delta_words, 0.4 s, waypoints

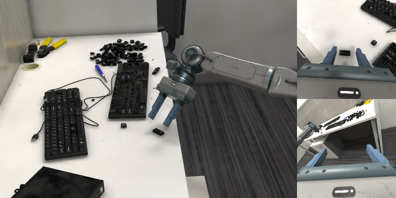R 590 567 2093, -84 30 -45, -32 39 86, 110. L 4 724 1261, -54 68 -50, -68 -1 73, 53. Camera 1519, -2 46 89, 100 4 0

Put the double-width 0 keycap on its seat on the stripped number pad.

R right 0 L left 4 down 28 near 9 tipaway 0
